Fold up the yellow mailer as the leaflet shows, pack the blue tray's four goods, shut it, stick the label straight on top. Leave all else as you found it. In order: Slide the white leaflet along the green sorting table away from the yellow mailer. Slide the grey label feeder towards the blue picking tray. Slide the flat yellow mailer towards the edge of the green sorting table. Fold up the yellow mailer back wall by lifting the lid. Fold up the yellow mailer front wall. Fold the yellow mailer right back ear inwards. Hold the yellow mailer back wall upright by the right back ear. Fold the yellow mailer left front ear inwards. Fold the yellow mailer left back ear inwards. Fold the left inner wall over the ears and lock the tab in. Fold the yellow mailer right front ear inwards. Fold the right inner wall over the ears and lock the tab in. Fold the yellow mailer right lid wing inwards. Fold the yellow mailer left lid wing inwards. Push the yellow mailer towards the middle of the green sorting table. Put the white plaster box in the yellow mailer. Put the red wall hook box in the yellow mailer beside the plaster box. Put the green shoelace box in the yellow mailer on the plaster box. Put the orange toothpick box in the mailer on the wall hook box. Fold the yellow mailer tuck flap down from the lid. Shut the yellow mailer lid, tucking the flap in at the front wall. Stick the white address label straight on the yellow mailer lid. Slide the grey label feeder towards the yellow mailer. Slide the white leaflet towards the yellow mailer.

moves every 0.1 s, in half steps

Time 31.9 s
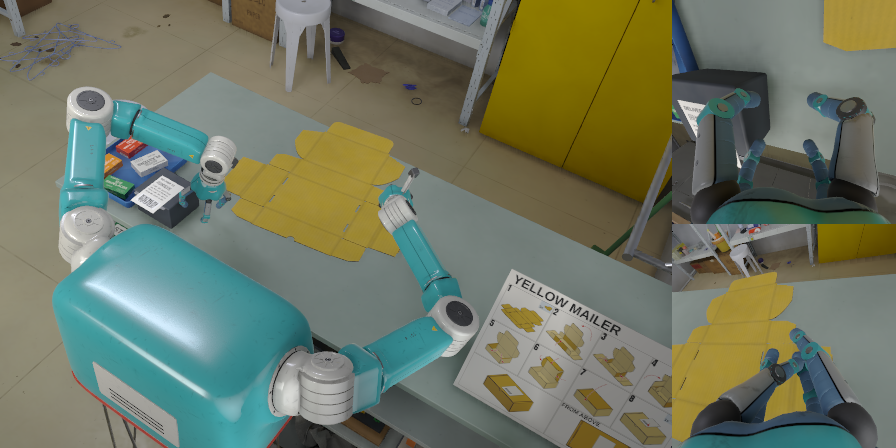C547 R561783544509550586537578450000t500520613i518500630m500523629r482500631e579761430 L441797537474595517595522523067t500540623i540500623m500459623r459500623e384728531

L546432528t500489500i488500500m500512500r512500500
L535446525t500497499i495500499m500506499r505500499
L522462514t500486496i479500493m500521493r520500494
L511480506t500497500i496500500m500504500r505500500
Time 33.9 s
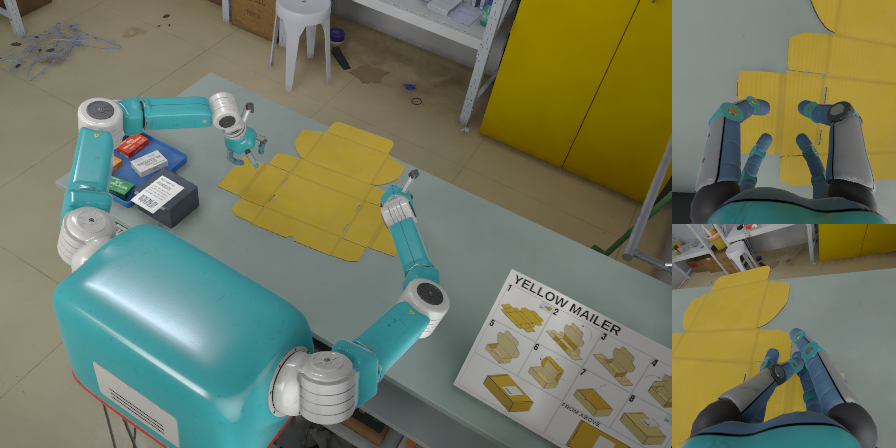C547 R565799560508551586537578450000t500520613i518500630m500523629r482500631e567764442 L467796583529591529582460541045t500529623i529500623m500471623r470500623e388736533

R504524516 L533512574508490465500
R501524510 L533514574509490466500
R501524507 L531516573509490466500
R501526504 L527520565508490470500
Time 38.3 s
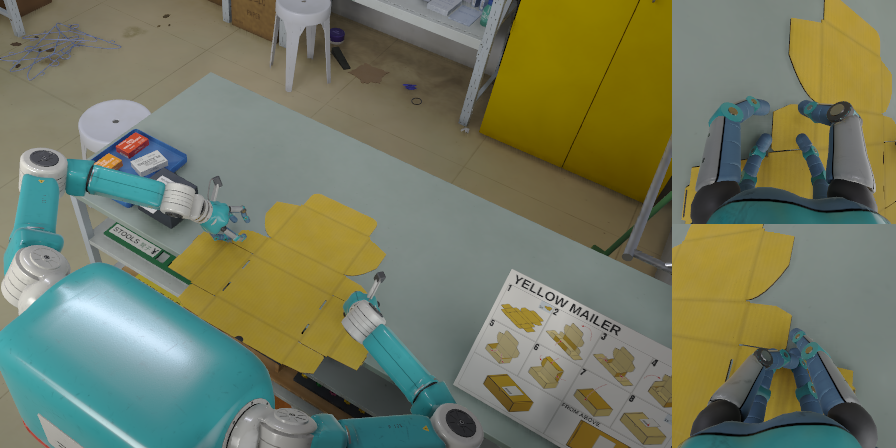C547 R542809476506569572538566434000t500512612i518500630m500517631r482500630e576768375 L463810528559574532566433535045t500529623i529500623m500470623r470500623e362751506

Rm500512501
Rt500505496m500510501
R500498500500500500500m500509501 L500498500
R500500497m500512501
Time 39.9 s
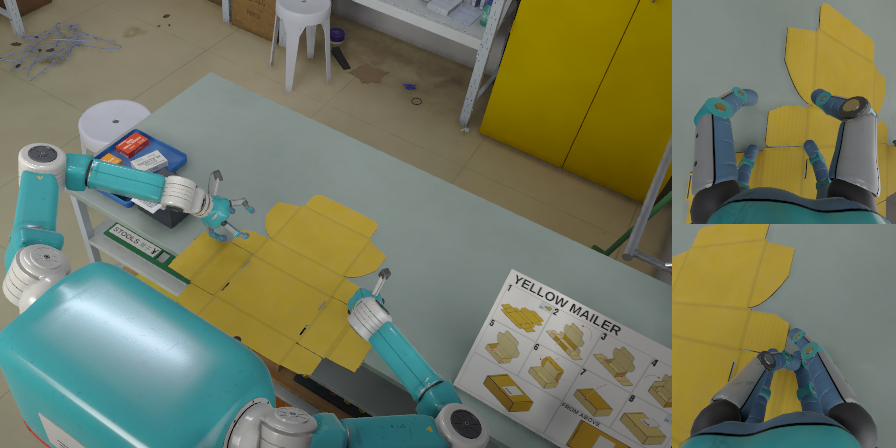C547 R544804476503569573538566436000t500515610i518500630m500524632r482500630e577765374 L463804527557576532566435538093t500547623i546500623m500441622r454500623e362748506

R537472518507478507500t500502498m500501499 L503478475489480505500m500503500
R539484523508472511500t500502499m500501500 L506488466484474510500m500510501
R541492525510470513500t500503500 L506494463481472510500
R542492523510470513500t500504500 L508496465481472510500m500506501
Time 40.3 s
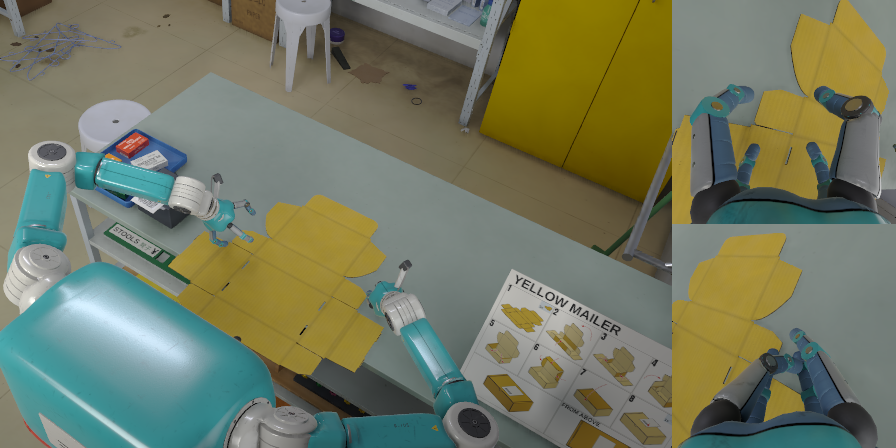C547 R552801481483564575545573448000t500518609i518500630m500525631r482500630e579758371 L464802520546583532561444557088t500550623i549500623m500448623r451500623e367747507

R541494525511472511500t500504500m500499500e498504507 L508496465481472510500m500503500
R539496532514474512500m500497500e488538514 L508496465483472511500e545492509
R529504539520474512500m500497500e480564525 L509496463481472512500
R522508548527476510500t500502499 L508494462480472511500
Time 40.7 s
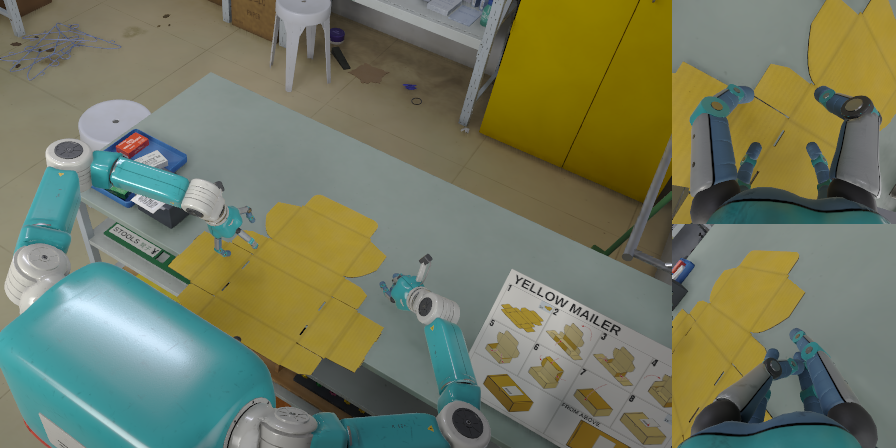C547 R560801489463552577546582466000t500521610i518500630m500526632r482500630e577764374 L466802513532590529551458575086t500550623i549500623m500450623r451500623e376746509

R515518555531482509500t500501499m500497500 L506496463480470511500
R510522560532486508500 L508494465480470511500
R508520551530490505500m500496499 L506496463480470511500
R505514537523494503500m500495499 L506496463480470511500
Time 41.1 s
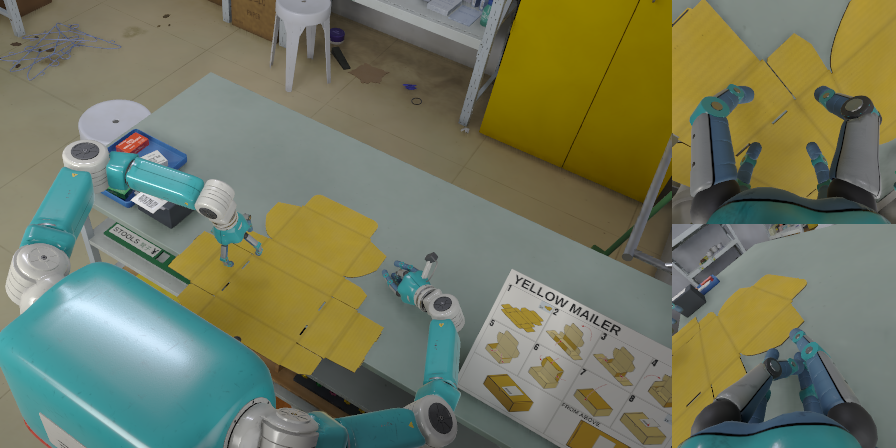C547 R562805501453532582543589489000t500521610i518500630m500527632r482500630e567780386 L467802505519596521535474590086t500550623i549500623m500451623r451500623e385747509

R503508520513496502500m500494499 L508496462480470511500
R500502508m500495499 L508496462481470510500
Rt500500499 L506496463483470511500
L506496463481470512500
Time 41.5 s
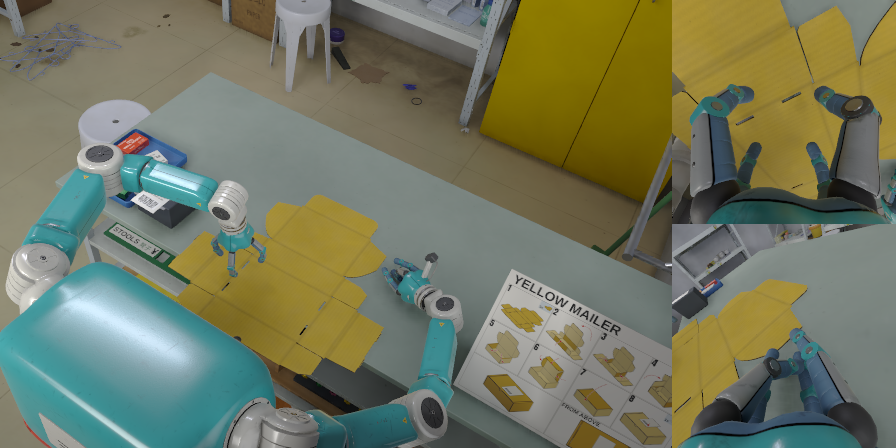C547 R562806503452529583543590493000t500520610i518500630m500525631r482500630e563782390 L468801497507599510515489598086t500550623i549500623m500450623r451500623e393748509

L508500462481470510500
Rm500496499 L509506461484468507500
Rm500496499 L511512456489466505500
Rt500501500m500496499 L513520454494464503500
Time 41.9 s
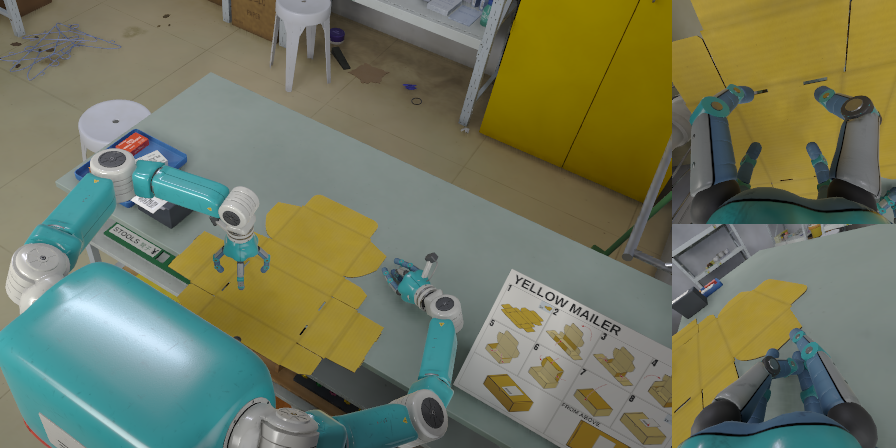C547 R562806503452529583543590493000t500520610i518500630m500524631r482500630e564782390 L470804488500600501491499600086t500550623i549500623m500450623r451500623e400750508

Rm500495499 L513526459497468500500
Rm500498500 L510530468499474499500
L507532479500482500500
L503536489
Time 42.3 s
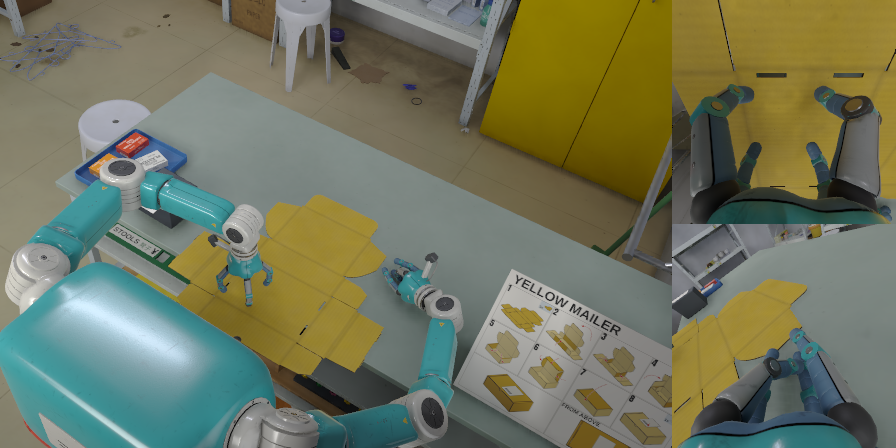C547 R562806502452529583543590493000t500520610i518500630m500525631r482500630e564782390 L473811482500600500474500597086t500550623i549500623m500450623r451500623e404755506

Rt500500499m500496499 L500532497504498499500
L497518497509500494500
L497508494517502489500
Rm500495499 L496508493526502486500
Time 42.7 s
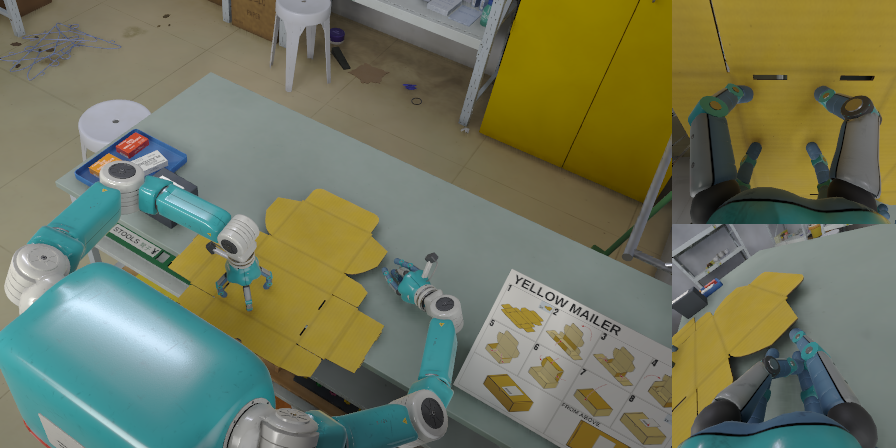C547 R562806502452529583543590493000t500520610i518500630m500524631r482500630e564782390 L472813482504600507474495596086t500550623i550500623m500451623r451500623e403757506

Rm500498500 L496508493531500483500
L494508491533500482500r499500501
L494508494529500483500m500499501e501502499
Rm500496499 L496506496521500490500r498500501
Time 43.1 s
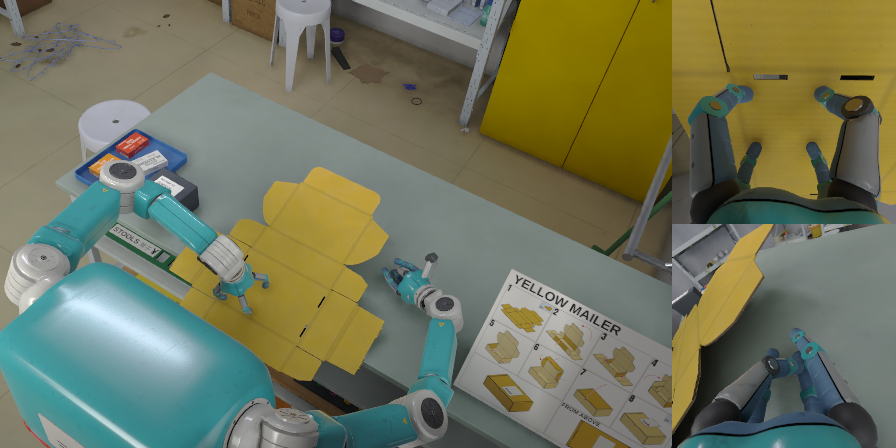C547 R562806502452529583543590493000t500520610i518500630m500525631r482500630e564782390 L472814481518594530471476593085t500550623i550500623m500451623r451500623e403757506

L499506499514500495500
hold
Rm500496499
Rm500498500 Lr498500500
Lm500498501
R494496506
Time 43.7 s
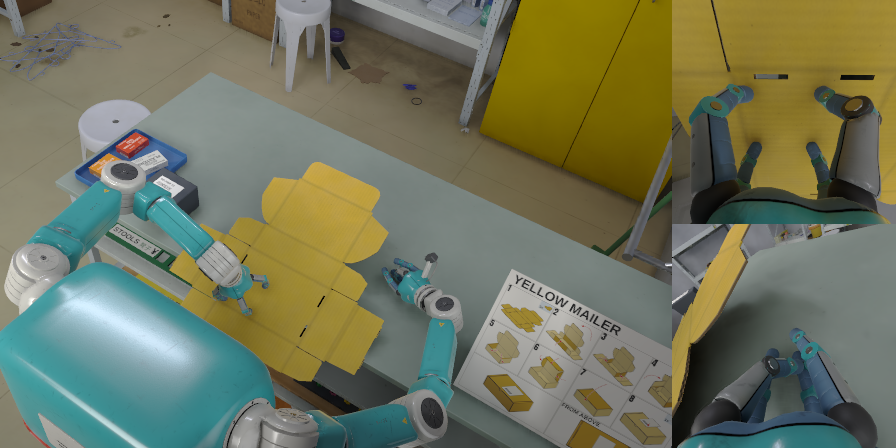C547 R562806502452529583543590493000t500520610i518500630m500525631r482500630e563782390 L472814481520592534471473592085t500550623i550500623m500451623r451500623e403757506

R481496515500502500500m500496499
R466498531501504501500m500496499 Lm500497501
R450498543503506500500 Lr498500500
R443498550503506500500m500496499
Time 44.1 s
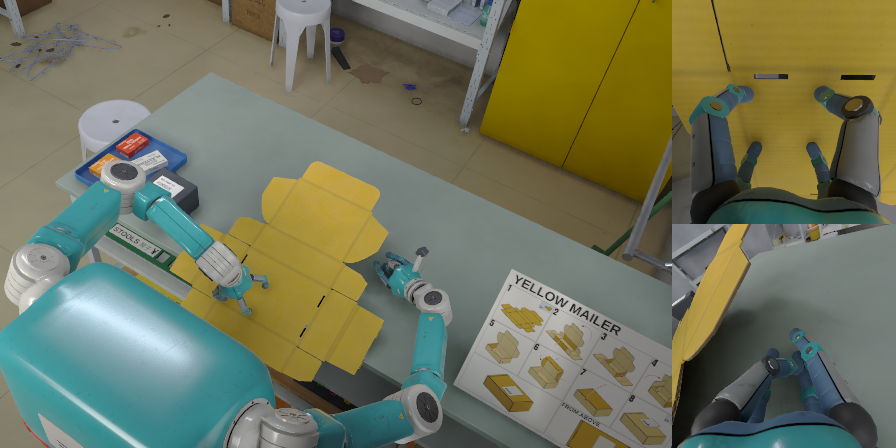C547 R556806508454528584543590493000t500520610i518500630m500524631r482500630e561783394 L472814481520592533471473592085t500550623i550500623m500451624r451500623e403757506

R441496551500506500500m500498500
R447498546500506500500 Lm500496500
R460496536
R474498522501502501500m500496499 L500504503499500504500
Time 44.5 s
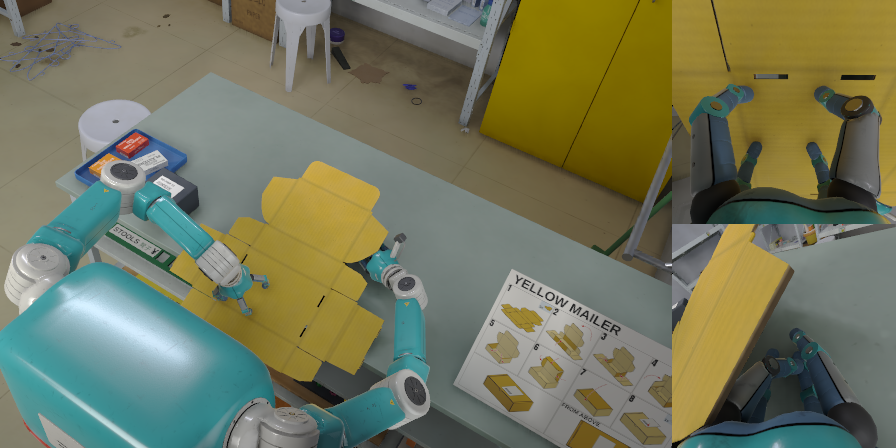C547 R545806518457528586542590492000t500520610i518500630m500525631r482500630e556782401 L472814481521592533471473592085t500550623i550500623m500451623r451500623e403757506

Rm500496499 L500504503493500507500m500496500r497500500
R496498501500502500500m500498499 L500504506486500511500
Rm500496499 L501502507477500517500r497500501
Rt500502499m500498500 L501502507471500519500
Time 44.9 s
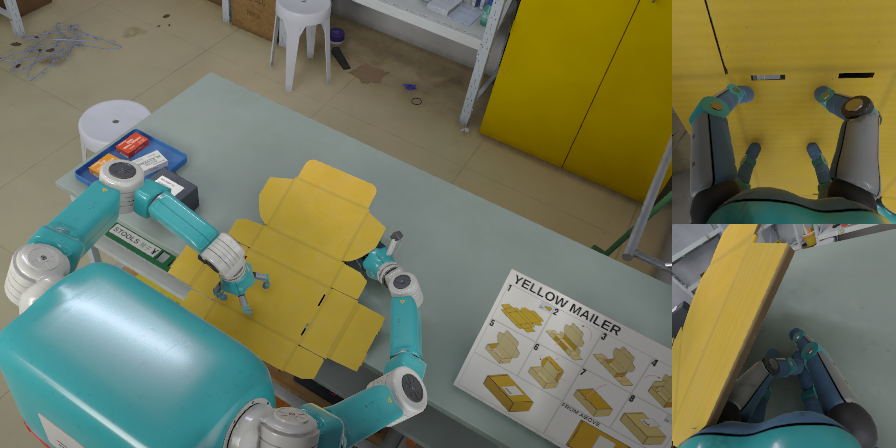C547 R543806519458527586542591492000t500520610i518500630m500524631r482500630e555783402 L472814481516595526472479594088t500550623i550500623m500449623r450500623e403756506

L503502509469500519500m500499500
R501488504499496499500t500503500 L501506507471500519500m500502500
R501472510499490499500t500503499m500495499 L503510506476500515500
R501452516497484497500m500495499 L501518504481500512500
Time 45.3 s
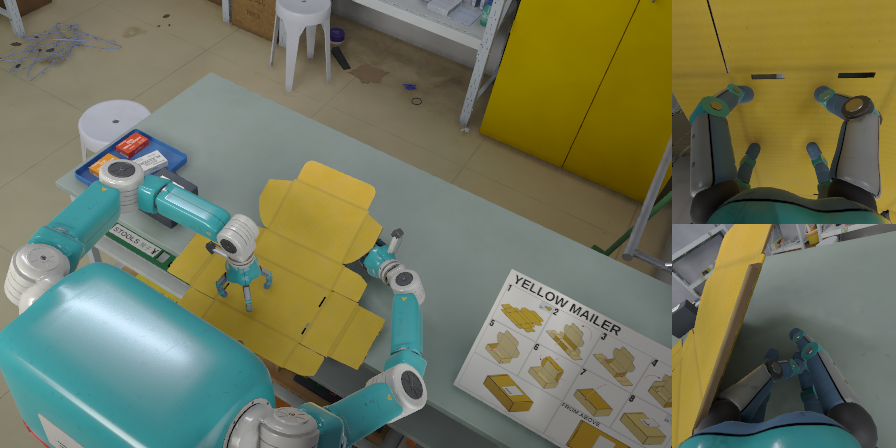C547 R543804520455528585543590493000t500522610i518500630m500526631r482500630e554781404 L473813482504600505474496596088t500550623i550500623m500449623r451500623e403756506

R500434514494476497500t500503498m500495499 L499528501m500502500
R493422501492474494500t500504496 L497530500
R483416486489476491500t500505495m500495498
R478420471486476491500 L496530499494502506500
